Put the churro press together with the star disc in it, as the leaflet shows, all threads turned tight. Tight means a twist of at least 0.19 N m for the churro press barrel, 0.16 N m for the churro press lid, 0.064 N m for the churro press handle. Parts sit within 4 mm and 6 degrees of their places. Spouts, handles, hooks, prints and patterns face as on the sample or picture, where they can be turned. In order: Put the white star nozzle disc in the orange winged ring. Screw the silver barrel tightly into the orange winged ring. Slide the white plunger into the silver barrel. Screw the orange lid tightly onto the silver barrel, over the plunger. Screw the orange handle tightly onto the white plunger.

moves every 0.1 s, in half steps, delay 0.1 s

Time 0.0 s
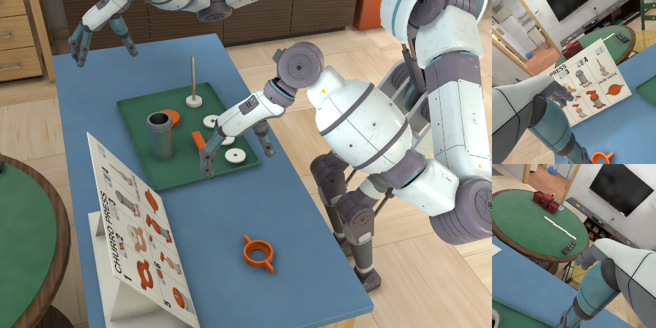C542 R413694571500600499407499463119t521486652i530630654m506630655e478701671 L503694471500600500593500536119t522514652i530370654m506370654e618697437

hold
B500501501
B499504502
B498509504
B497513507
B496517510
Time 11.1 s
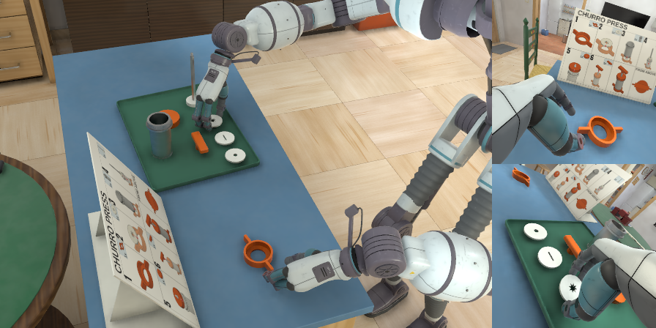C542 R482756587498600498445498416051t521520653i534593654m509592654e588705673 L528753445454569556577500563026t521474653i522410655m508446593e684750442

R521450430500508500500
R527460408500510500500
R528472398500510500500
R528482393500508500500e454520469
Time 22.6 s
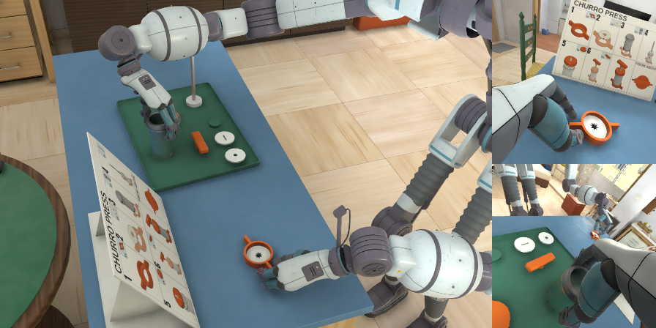C542 R447740552501600499573498432083t522506654i534610655m509610654e518690623 L523760450454569555577500564012t521466653i523420655m508446593e680753447

Rt500499500 Lt500497500
Lt500492498i501509498m500500498
Lt500499500i500500501m500500499
R502500499 Lt500497499i500503499
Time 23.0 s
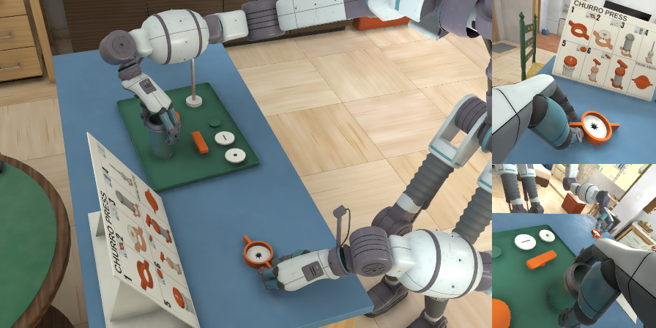C542 R447742552501600499573498432088t521503653i534612655m509612654e519691622 L523760450454569555577500564006t522461653i524424654m508446593e680753447

R502502496 Lt499502501i499495501m500500501
R503502494 Lt500501501
hold
R502500496 Li500499500
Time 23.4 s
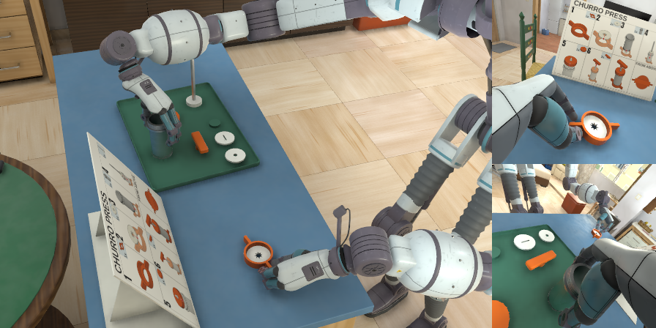C542 R447743552501600499573498432088t521503653i534612655m509612654e519691622 L523760450454569555577500564006t521461653i524424655m508446593e680753447

R502500499
hold
Rt500503500i500498500m500498500
Rt500506500i500494500m500495500
Rt500509500i500491500m500492500
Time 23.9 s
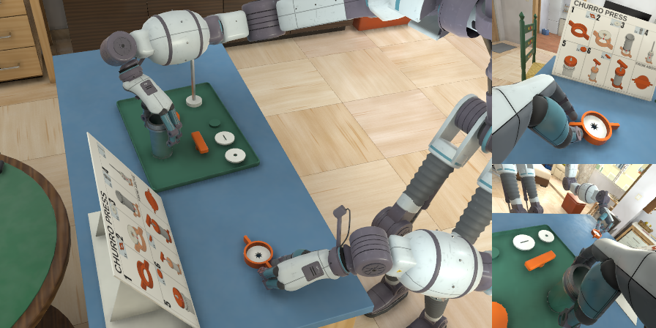C542 R448743551501600499573498432087t521504653i534612655m509612654e519692622 L523760450454569555577500564006t521461654i524423655m508446593e680753447

Rt500511500i500490500m500490500
Rt500511500i500489500m500489500
Rt500511500i500489500m500489500
Rt500504500i500489500m500489500
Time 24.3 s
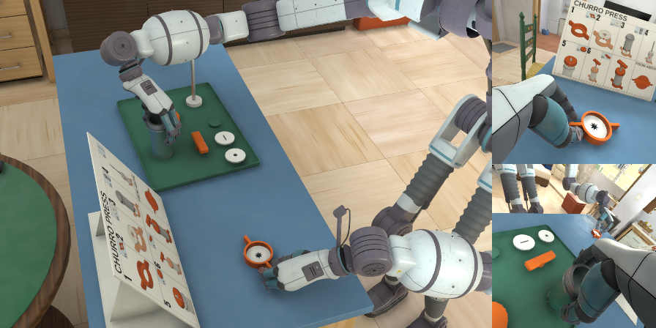C542 R448743551501600499573498432064t522515653i534600655m509601654e519692622 L523760450454569555577500564006t521461654i524423655m508446593e680753447

Rt500502500i499500500m500500499
Rt501511499i499498500m500499499
Rt502522497i499495499m500496498
R502498499t502522496i499491498m500492498
